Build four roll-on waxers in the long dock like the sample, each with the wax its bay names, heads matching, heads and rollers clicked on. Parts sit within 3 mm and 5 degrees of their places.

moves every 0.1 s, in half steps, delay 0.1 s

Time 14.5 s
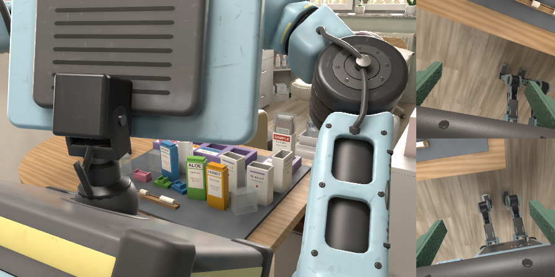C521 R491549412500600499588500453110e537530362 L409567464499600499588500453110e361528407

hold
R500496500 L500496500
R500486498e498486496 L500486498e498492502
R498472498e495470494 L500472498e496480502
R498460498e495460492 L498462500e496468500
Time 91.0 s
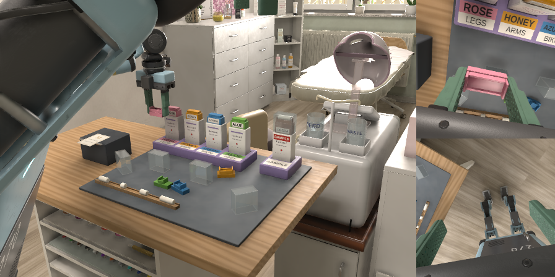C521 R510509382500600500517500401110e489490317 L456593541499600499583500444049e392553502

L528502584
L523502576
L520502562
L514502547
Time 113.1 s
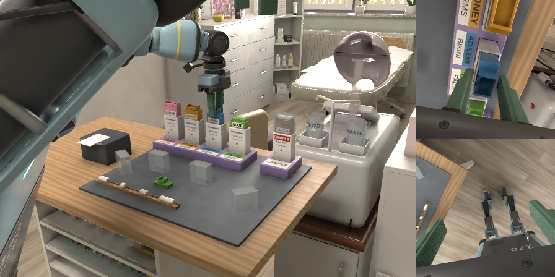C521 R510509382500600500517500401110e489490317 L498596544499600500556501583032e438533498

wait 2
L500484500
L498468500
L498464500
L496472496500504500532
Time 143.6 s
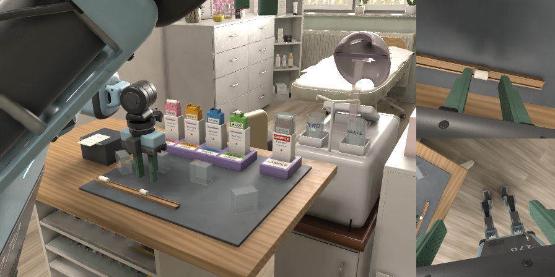C521 R510509382500600500517500401110e489490317 L451619481500600500583500444036e377558497

hold
L498502500
hold
hold
hold
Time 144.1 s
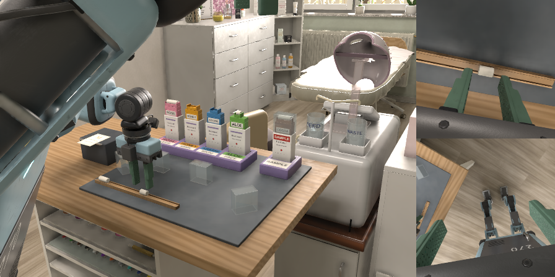C521 R510509382500600500517500401110e489490317 L450622479500600500583500444036e375559496

L502514502
L502526502500498500500
L500522500
L500510500
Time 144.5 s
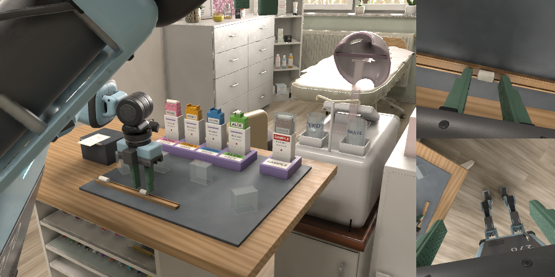C521 R510509382500600500517500401110e489490317 L450626480500600500583500445036e376558496

L500504500
hold
hold
L500500500500500500474
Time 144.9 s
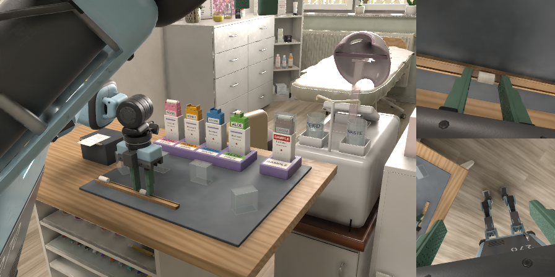C521 R510509382500600500517500401110e489490317 L450626480500600500583500445036e376558496

hold
hold
hold
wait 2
L502484500
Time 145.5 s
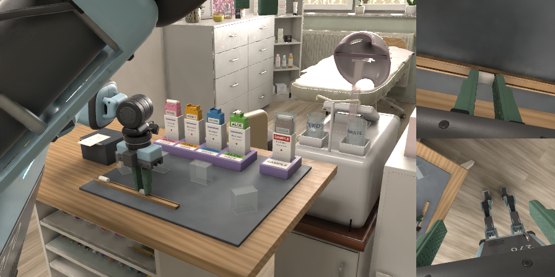C521 R510509382500600500517500401110e489490317 L450626480500600500583500445021e376558496

L504464504
L514440517
L525424532
L536420545
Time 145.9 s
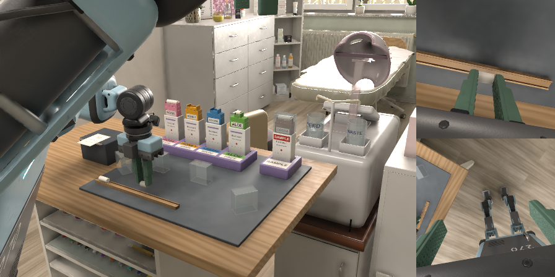C521 R510509382500600500517500401110e489490317 L452616482500600500583500445021e377559496

L543422554e540476518
L545424558
L546428560
L546432562500502500500
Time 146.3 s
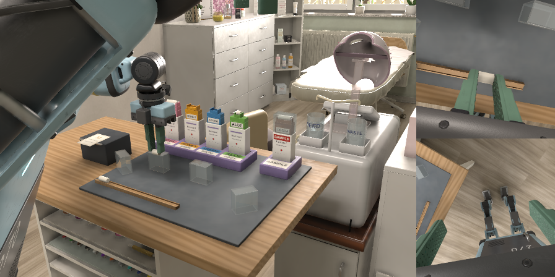C521 R510509382500600500517500401110e489490317 L461599494500600500583500445021e387553500

L550436564
L554452569
L561472577
L564488581
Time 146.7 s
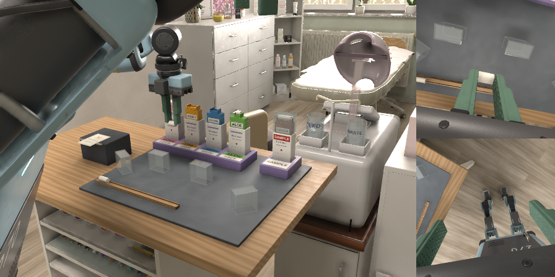C521 R510509382500600500517500401110e489490317 L472587510499600499583500444021e399544503

L564498583
L564502585e580466501
L564504585e588470494
L559504577502502500500e589476488
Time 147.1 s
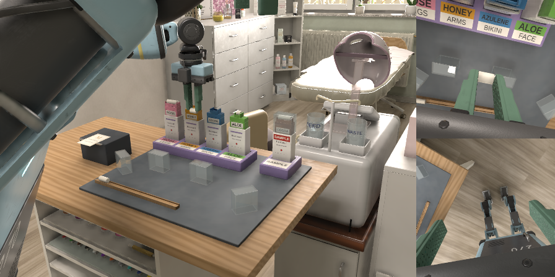C521 R510509382500600500517500401110e489490317 L484585526499600499583500444021e412538504

L555500571
L543504556
L532504539
L516504525
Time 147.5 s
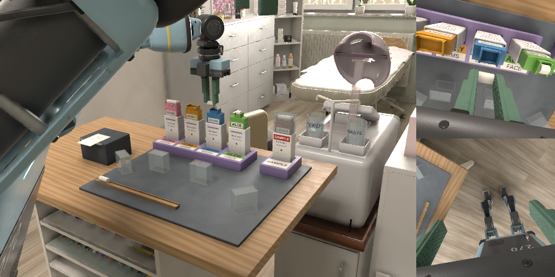C521 R510509382500600500517500401110e489490317 L497585542499600499582500443021e435533499

hold
hold
hold
L500510500
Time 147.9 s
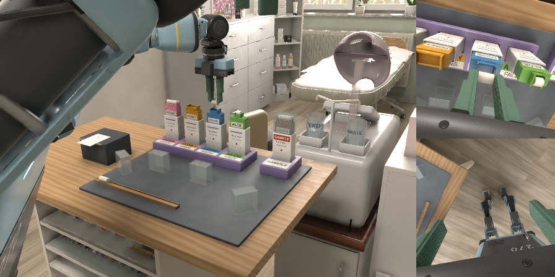C521 R510509382500600500517500401110e489490317 L498586544499600500582501443021e437533498

L500520500500498500500
L498520500
L500514500
L500512500
